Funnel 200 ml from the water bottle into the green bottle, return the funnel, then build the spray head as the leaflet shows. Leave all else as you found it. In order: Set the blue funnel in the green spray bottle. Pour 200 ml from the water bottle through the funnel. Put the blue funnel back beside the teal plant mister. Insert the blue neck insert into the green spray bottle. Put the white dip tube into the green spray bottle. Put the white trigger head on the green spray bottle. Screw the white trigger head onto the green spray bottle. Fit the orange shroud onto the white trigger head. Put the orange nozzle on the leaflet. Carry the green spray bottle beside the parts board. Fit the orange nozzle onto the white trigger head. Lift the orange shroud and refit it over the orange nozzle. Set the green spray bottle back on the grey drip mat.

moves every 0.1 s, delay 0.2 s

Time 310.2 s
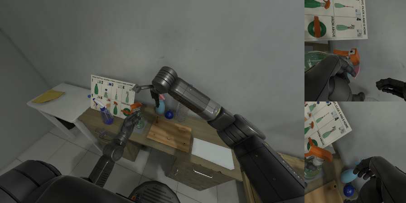C544 R505596352507600502477500597060t515509624i521584625m504584625r487585621l472587609e572576292 L482611341578464551536460416025t515481624i514424625m507457574r490460566l478461559e428628223 E517543

hold
hold
hold
hold
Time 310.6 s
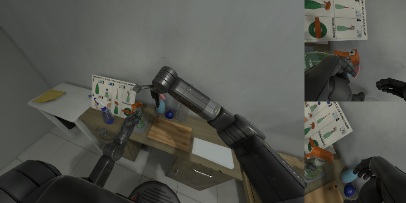C544 R506596352507600502477500597060t515509624i521584625m504584625r487585621l472587609e573577292 L483611342578464551536460416025t515481624i514424625m507457574r490460566l478461559e429629224 E517543

hold
R518497494503501501500 L508494501504500508500
R536495489506503501500 L517489504508501516500
R553494485508505501500 L526483506512501522500
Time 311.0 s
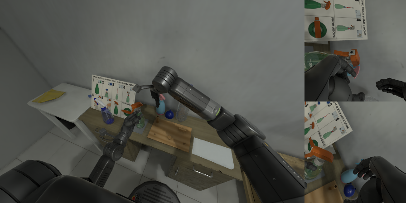C544 R507595352507600503477498597060t515509624i521584625m504584625r487585621l472587609e575577292 L484611342579466550537462415025t515481624i514424625m507457574r490460566l478461559e430629225 E517543

R558493483509505502500 L529482507513501526500
R561493483509505502500 L529481508513500527500
R561492482509505502500e552506465 L528481508513501528500
R561492482509505501500 L526482508513501528500
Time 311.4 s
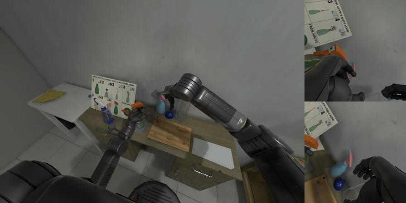C544 R526593347505599514483487598060t515509624i521584625m504584625r487585621l472587609e589581285 L493606345588483545543488411025t515481624i514424625m507457574r490460566l478461559e433631230 E517543

R560493482509505501500 L524484509512500528500
R560492482510506501500 L520486511510499528500e503503535
R560492482510506502500 L516488514507498529500e492499545
R560493482509506502500 L509492518504496530500e487495552
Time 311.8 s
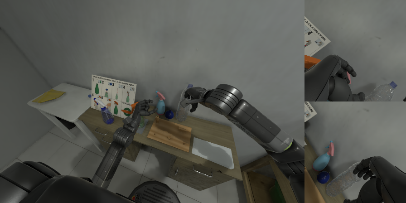C544 R554590339505596529492472596060t515509624i521584625m504584625r487585621l472587609e614584264 L504599349588514545541524412025t515481624i514424625m507457574r490460566l478461559e437634245 E517543

R559493483509505502500 L503495521501495530500
R559493483509505501500 L497500524498493529500
R559493483510505501500 L493503525496491529500
R558493483509505501500e521476434 L489506527494490528500
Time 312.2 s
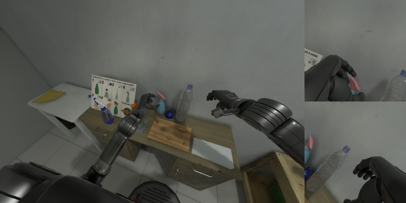C544 R578587332505591541500459591060t515509624i521584625m504584625r487585621l472587609e629582238 L505599358572548551532542415025t515481624i514424625m507457574r490460566l478461559e434632265 E517543

R556493483509505502500e516469436 L486507528493489528500
R549493485508505502500 L485509529492488528500
R541495488507504501500 L484509530492488528500
R533496491506503500500 L485510530492488527500
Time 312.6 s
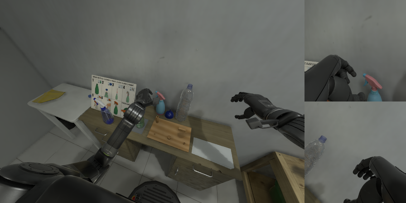C544 R601584326506585552507448585060t515509624i521584625m504584625r487585621l472587609e635571213 L499603369539575554528546416025t515481624i514424625m507457574r490460566l478461559e439628282 E517543

R524497493504502501500 L486511528493489527500e513481533
R513497496 L488512525494490528500e511481530
R504498499501501500500 L490512522495492529500
L493514518495493529500
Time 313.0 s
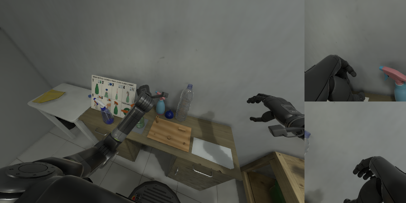C544 R612583323507582557510443581060t515509624i521584625m504584625r487585621l472587609e635563203 L492608380499587549523547415025t515481624i514424625m507457574r490460566l478461559e444620296 E517543

L495514515496495530500
L497515510497496530500
R499499499 L498516506497498530500
L500517503497500531500e507491510
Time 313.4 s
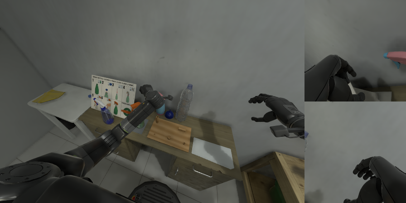C544 R612583323507582557510442581060t515509624i521584625m504584625r487585621l472587609e635563203 L488614386459581542509549413025t515481624i514424625m507457574r490460566l478461559e449615303 E517543

L500519501497500530500e505491510
L498525502496497528500e512492507
L496531503494493523500e521495504
L493533504492488512500e528495502
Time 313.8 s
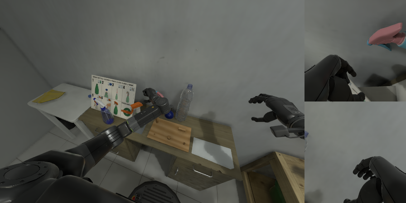C544 R612583323507582557510442581060t515509624i521584625m504584625r487585621l472587609e635563203 L487622387428559537491545411025t515481624i514424625m507457574r490460566l478461559e453611306 E517543

L491531504492485501500e529493502
L491524503494486495500
L493517502496489493500
L495509501498494495500
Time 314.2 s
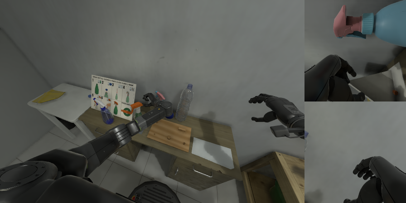C544 R612583323507582557510442581060t515509624i521584625m504584625r487585621l472587609e635563203 L484634388418555517504535406025t515481624i514424625m507457574r490460566l478461559e463609307 E517543

hold
hold
hold
L499499499
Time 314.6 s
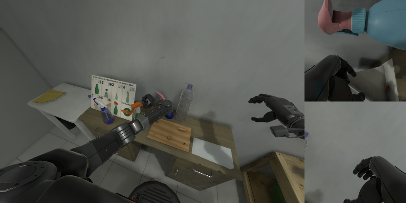C544 R612583323507582557510442581060t515509624i521584625m504584625r487585621l472587609e635563203 L483637388420559511511533406025t515481624i514424625m507457574r490460566l478461559e465608307 E517543

hold
R498498500
hold
hold
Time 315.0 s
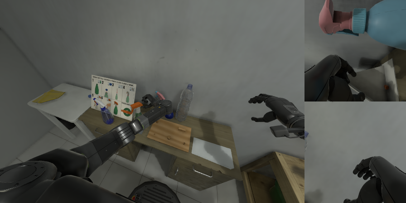C544 R612583323507582557510443581060t515509624i521584625m504584625r487585621l472587609e635563203 L483637388420559511511533406025t515481624i514424625m507457574r490460566l478461559e465608307 E517543

hold
R480501504498497499500t500505500i500494500m500495500r500495500l500494500 L495481500500502499500
R461503510495494499500 L490461499501505498500
R445505515493492498500t500505500i500495500m500495500r500495500l500495500 L486445499501507496500
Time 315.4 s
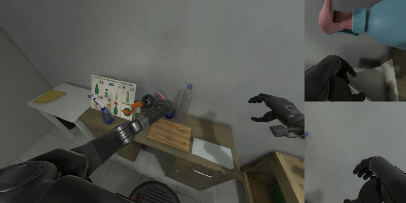C544 R609583324507582556509443582058t515510624i521583625m504583625r487584622l472585609e635565205 L483634388420559512510533406025t515481624i514424625m507457574r490460566l478461559e464608308 E517543

R438505517493491497500t501500500i500500501m499500500r500496500 L484439499500508496500
R435507517492490497500t501507499i500496500m500498500e488529559 L484434499500508496500
R436507517492489498500t500501500i500499500 L484434499501509497500
R437506516492490498500t500507500i500496500m500497500 L482435498502509496500e475484514
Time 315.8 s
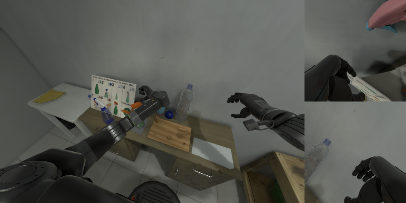C544 R586586330503588548497452588049t515515624i521578626m504579625r487578622l472580609e632579226 L478611388425563521501533406025t515481624i514424625m507457574r490460566l478461559e452607311 E517543

R435506516492490498500t499499500i500501500m500499500 L478436497503510495500e472483513
R434506517493490498500 L467442496505511492500
R435506517493490498500 L455451495507512489500
R435507517492490498500t500499500 L443464493509514486500
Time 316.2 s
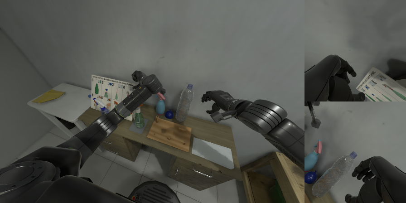C544 R560589337499592538483462591044t515517624i521577625m504577625r487578622l472580609e622585251 L469586388434567534490538408025t515481624i514424625m507457574r490460566l478461559e439601315 E517543

R436506516492490498500 L436477491511515484500
R436507516493490498500e458495546 L432489491512515484500
R436507517493490498500 L431496492511514486500
R437506517493490498500 L435503495507513491500
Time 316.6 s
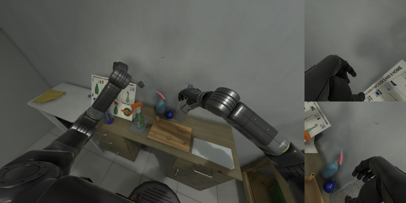C544 R534593343497596527469473591046t515516624i521577625m504577625r487578622l472580609e606586271 L446576386459572556482553417025t515481624i514424625m507457574r490460566l478461559e413603302 E517543

R438506517492490498500 L439509498504512495500
R439507517493490498500 L447513501502511498500
R439508517493490498500 L455515502501509501500
R439507516493490499500e446481523 L466513503500506503500
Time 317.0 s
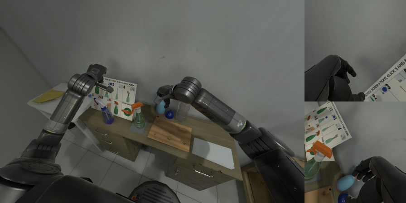C544 R509596351498599516455485588046t515516624i521577625m504577625r487578622l472580609e586582286 L422579386476571566473561425025t515481624i514424625m507457574r490460566l478461559e391601280 E517543

R441506515493490499500e452467521 L475511502499504503500
R447506514494491499500e457459518 L487506501
R455505513495493499500e459460513
R466503510496495500500e464470507
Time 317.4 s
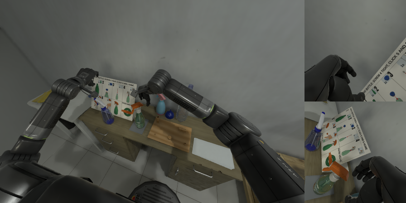C544 R484600356500600504443496582046t515516624i521577625m504577625r487578622l472580609e566570295 L411584387479571567466559427025t515481624i514424625m507457574r490460566l478461559e385597272 E517543

R474501508498496501500e469478504
R486500504499498501500
hold
hold
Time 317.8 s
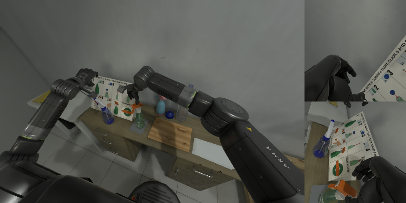C544 R473601360500600500438500579046t515516624i521577625m504577625r487578622l472580609e554561297 L411584387478571567466559427025t515481624i514424625m507457574r490460566l478461559e385597272 E517543

hold
hold
hold
L500499499
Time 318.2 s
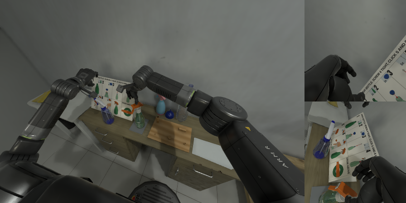C544 R473601360500600500438500579046t515516624i521577625m504577625r487578622l472580609e554561297 L411584387478571567466559427025t515481624i514424625m507457574r490460566l478461559e385597272 E517543

R502499500
hold
R502499499
hold
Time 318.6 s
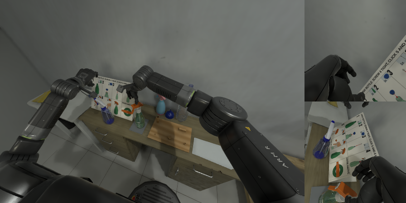C544 R473601360500600500438500579046t515516624i521577625m504577625r487578622l472580609e554561297 L411584387478571567466559427025t515481624i514424625m507457574r490460566l478461559e385597272 E517543

hold
R501507498t500505500i500495500m500495500r500495500l500494500e500497500
R501515498e500498500
R501519498i500495500m500495500r500495500l500495500e499503500
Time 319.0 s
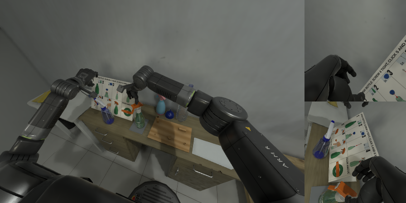C544 R473602360500600500438500579044t515517624i521576625m504576625r487577622l472578609e554561297 L411584387478571567466559427025t515481624i514424625m507457574r490460566l478461559e385597272 E517543

R501519498t501500500i500499500m500501500
R501517498t501507499i500496500m500499500
R501513499t500501500i500499500
R501507499t500505499i500497499
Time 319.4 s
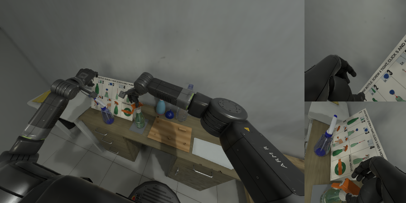C544 R473610360500600500438500579035t516522624i521571625m504573625r487572622l472574609e555563297 L411584387478571567466559427025t515481624i514424625m507457574r490460566l478461559e385597272 E517543

Rt501514497i500492498m500495499
Rt499499500i500501500m500499500
Rt499495501
Rt499491502i500505501
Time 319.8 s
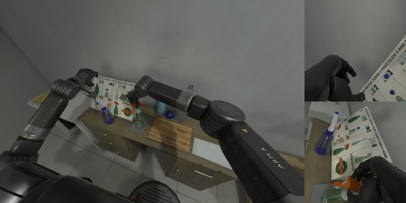C544 R473613360500600500438500579023t516530623i521567624m504569625r487572622l472574609e555564297 L411584387478571567466559427025t515481624i514424625m507457574r490460566l478461559e385597272 E517543

Rt500496501
Rt500504500i500496500m500496500r500495500l500494500
Rt500506500
Rm500496500r500495500l501495500
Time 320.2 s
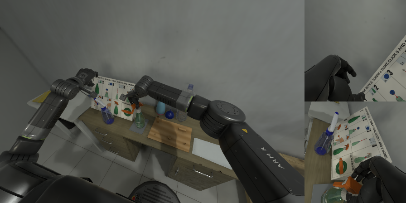C544 R473612360500600500438500579032t515523624i521570625m504569625r487571622l472572609e555564297 L411584387478571567466559427025t515481624i514424625m507457574r490460566l478461559e385597272 E517543

Rt500504500i500496500m500496500r500495500l501495500
Rt500504500i500496500m500496500r500495500l500495500
Rt500505500i500496500m500496500r500495500l500495500
Rt500499500i500501500m500496500r500495500l500495500
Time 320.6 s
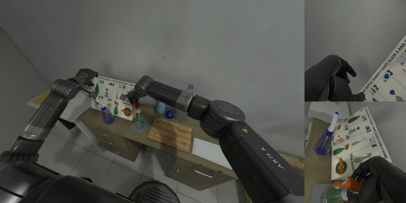C544 R473612360500600500438500579021t515528625i521565625m504564625r487563622l473564609e555564297 L411584387478571567466559427025t515481624i514424625m507457574r490460566l478461559e385597272 E517543

Rt500503499i500499500m499500500l500498500
Rt501517495i499492498m500497499l500499500
Rt503531488i499485495m500494497r501496499
Rt505538483i499481493m501490496r501494498
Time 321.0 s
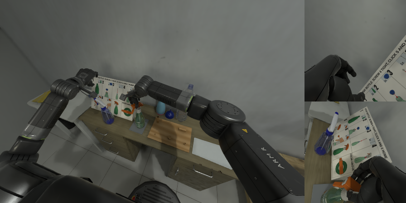C544 R473612360500600500438500579019t515529624i521564625m504563625r487560622l472561609e555564297 L411584387478571567466559427025t515481624i514424625m507457574r490460566l478461559e385597272 E517543

Rt504536483
Ri500479492m501490495l500499500
Rr501494498
R500499498
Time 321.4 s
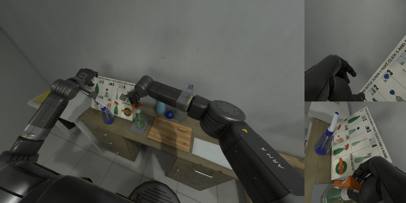C544 R473612360500600500438500579017t516531624i521564625m504562625r487560622l472560609e555564297 L411584387478571567466559427025t515481624i514424625m507457574r490460566l478461559e385597272 E517543

Rm500490496
hold
hold
R501499499
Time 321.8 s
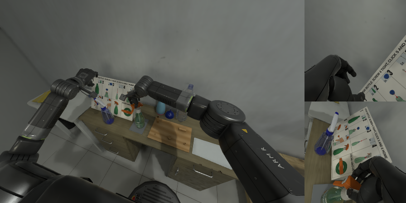C544 R473612360500600500438500579017t517531624i522564625m504562625r488559622l472560609e555564297 L411584387478571567466559427025t515481624i514424625m507457574r490460566l478461559e385597272 E517543

R502493498
R504481497500501500500
R513475494500502500500t501536484
R526479488500503500500
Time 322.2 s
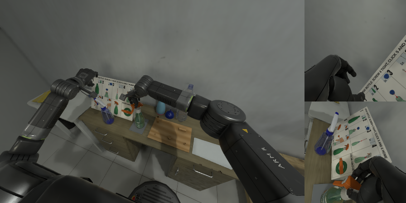C544 R474610359500600500439500579017t517531624i522564625m504562625r488560622l472560609e556563297 L411584387478571567466559427025t515481624i514424625m507457574r490460566l478461559e385597272 E517543

R538487485500503500500e539494498
R543492485500504500500e542496495
R543496486500504500500e540498493
R542498486500504500500e539499491
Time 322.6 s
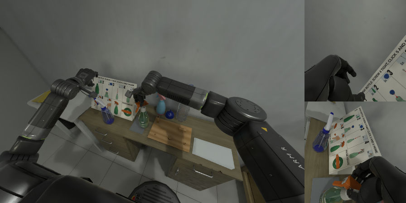C544 R487604355500600500442499582017t516531624i522564625m504562625r488560622l472560609e570561296 L411584387478571567466559427025t515481624i514424625m507457574r490460566l478461559e385597272 E517543

R542498487499504499500
R543497487499504499500
R543498489500504500500
R544499491500504500500r500493497
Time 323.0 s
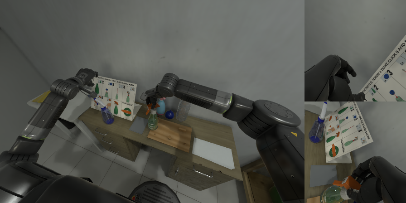C544 R504604350500600500447500585017t516531624i522564625m504562625r488560622l472560609e587560291 L411584387478571567466559427025t515481624i514424625m507457574r490460566l478461559e385597272 E517543

R544500493500504500500
R544500494499504500500e530498482
R541501496499503500500e526498483
R536502497500503500500e524499483
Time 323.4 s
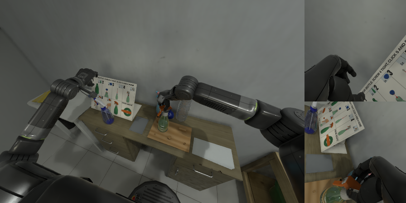C544 R521605347500600500452500588017t516531624i522564625m504562625r487559622l472560609e601562284 L411584387478571567466559427025t515481624i514424625m507457574r490460566l478461559e384597272 E517543

R527507497
R516512498500501499500
R507511499
R502506499
